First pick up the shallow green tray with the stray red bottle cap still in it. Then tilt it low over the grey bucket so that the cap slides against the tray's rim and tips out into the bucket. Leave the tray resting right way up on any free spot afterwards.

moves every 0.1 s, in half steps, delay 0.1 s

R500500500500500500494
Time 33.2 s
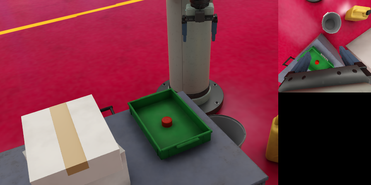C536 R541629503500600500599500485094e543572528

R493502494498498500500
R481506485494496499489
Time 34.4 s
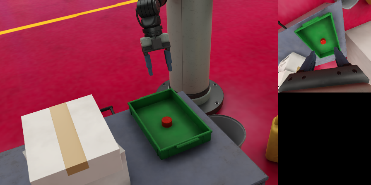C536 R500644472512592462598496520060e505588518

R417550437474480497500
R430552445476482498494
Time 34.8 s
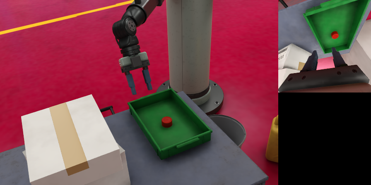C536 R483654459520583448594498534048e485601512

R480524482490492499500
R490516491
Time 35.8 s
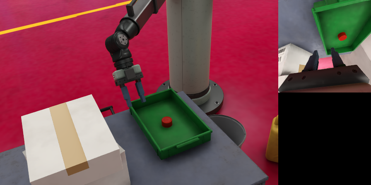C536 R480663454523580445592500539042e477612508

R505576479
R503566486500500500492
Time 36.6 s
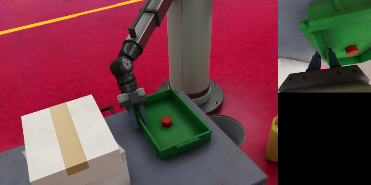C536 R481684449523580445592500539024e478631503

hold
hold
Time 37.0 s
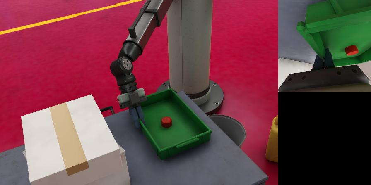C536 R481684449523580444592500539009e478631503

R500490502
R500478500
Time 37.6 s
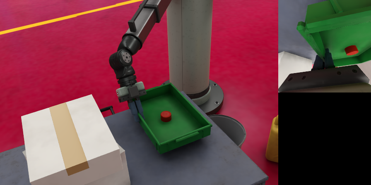C536 R481675449523580445592501539009e478624503

R500464500
R500480500
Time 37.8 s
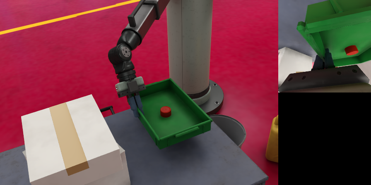C536 R481670449523580445592501539009e478619503

hold
hold
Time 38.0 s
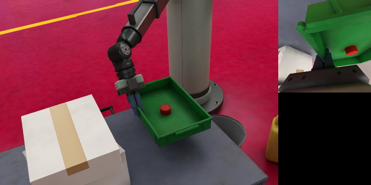C536 R481669449523580445592501539009e478617503

R500498500
hold
R503498503
R511496507500498498500
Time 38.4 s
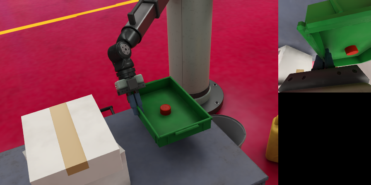C536 R481669449523580445592501539009e478617503

R521494514500494498500
R532492521500490498500
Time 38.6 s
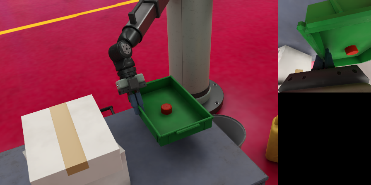C536 R482668450523580445592500540009e479617504

R543490527500488498500
R549488533502486500500
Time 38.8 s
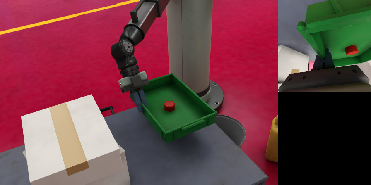C536 R486668453526580446590500544009e481616505

R557488537502486500500
R563490543501484502500
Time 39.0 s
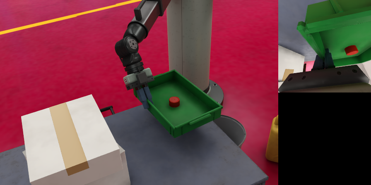C536 R492667456528581448588501548009e484615508

R567490546503482503500
R572492549505480505500
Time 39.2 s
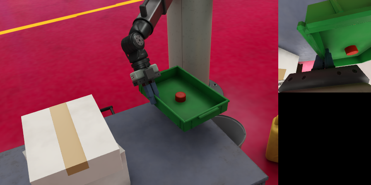C536 R498666461529582450584502554009e490614511

R574494550504480507500
R573498552504480509500
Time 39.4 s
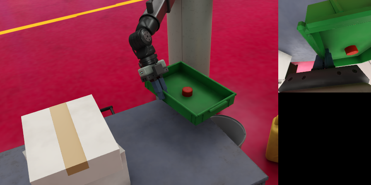C536 R506665466531583454580504560009e496612515

R575502552506480510500
R571506551507480514500
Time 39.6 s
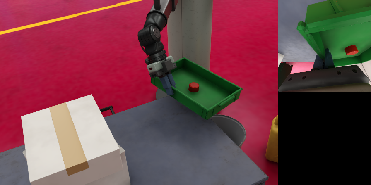C536 R514665472530585458575506566009e503611519

R571510551508480517500
R572518549507482520500
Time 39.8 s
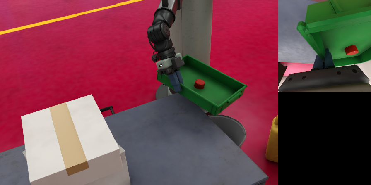C536 R524666479527589463568510573009e515610524

R568524548506482524500
R564530547507482529500
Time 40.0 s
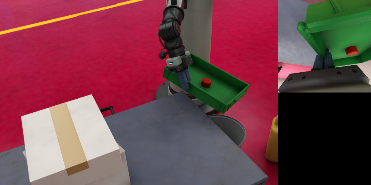C536 R530668483522591466564513576009e520610525

R560536546509484531500
R556540541508486535500
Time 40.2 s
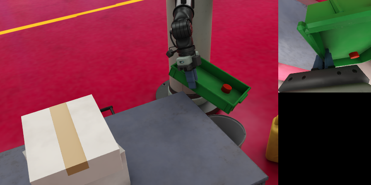C536 R536672488513594469556519581009e530611529

R553542536506488541500
R553544534507490547500
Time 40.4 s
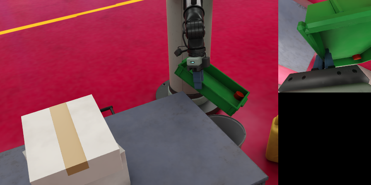C536 R542677492501596471549525583009e541614532

R554542532506492551500
R551540527506492551500
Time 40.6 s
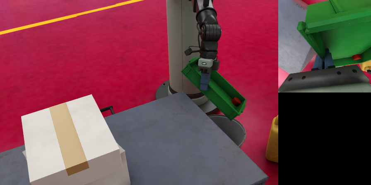C536 R548682495483595473541532585009e554618534

R554540524505494553500
R557540521504496557500
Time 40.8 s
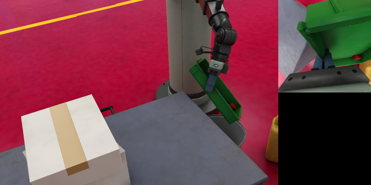C536 R553686498465590473531538587009e567624537

R557538519502498556500
R558536515502500556500
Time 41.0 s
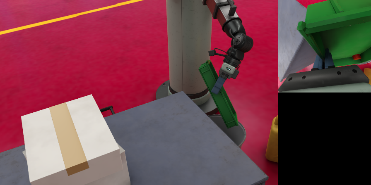C536 R561691501443577473519545587009e588637538

R561536513504500557500
R560536509504500557500
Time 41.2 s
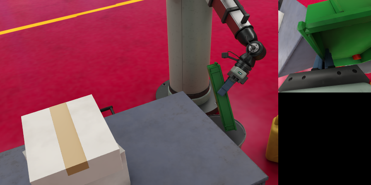C536 R566694502431567473511547588009e595642539

R560538507504502559500
R557536504505502555500
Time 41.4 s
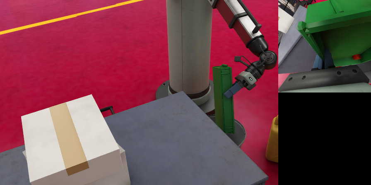C536 R574699503415546474499547588009e614660537

R555536504503502552500
R549534502502504548500
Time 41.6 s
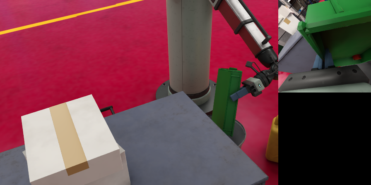C536 R578702503409533475492546589009e619667537

R545532501503504544500
R535524499503502536500
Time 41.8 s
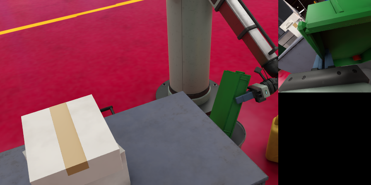C536 R584706504404516476485544589009e627680535

R527520499503502528500
R516512500502502515500
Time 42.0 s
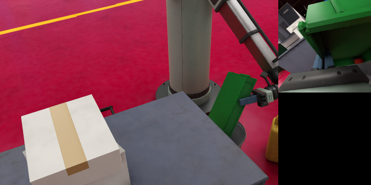C536 R587709503403504477481541589009e632689534

hold
hold
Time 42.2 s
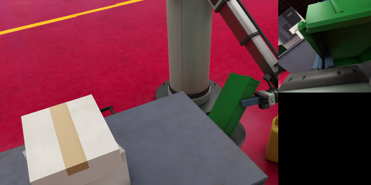C536 R589710503403500478480539590009e634694533

R498498500501500502500
hold
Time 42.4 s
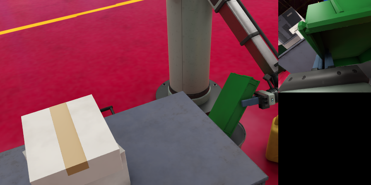C536 R589710503403501478480539590009e634694533

hold
hold
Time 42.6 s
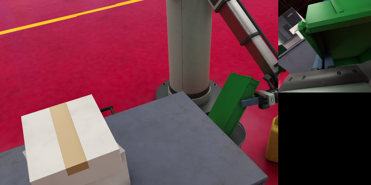C536 R589710503403500478479539590009e634694533

hold
hold
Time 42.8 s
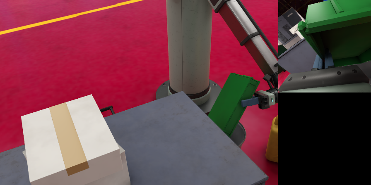C536 R589710503403500478479539590009e634694533

R492486498501498496500
R487472495501498488500
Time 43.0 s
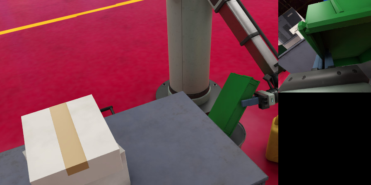C536 R589709503403500478479539590009e634694533

R479456493501500482500
R474444489500500475500
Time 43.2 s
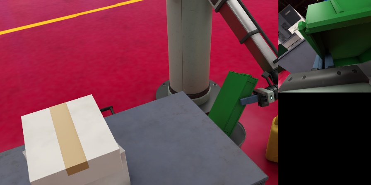C536 R587706503403506477481541589009e633690533

R469432486499500471500
R465424483500500469500
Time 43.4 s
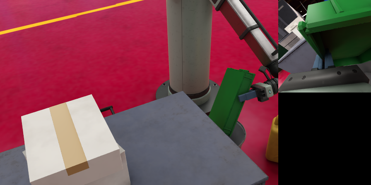C536 R584699501404516477486543589009e629679533

R458418477499500465500
R453416474498500460500
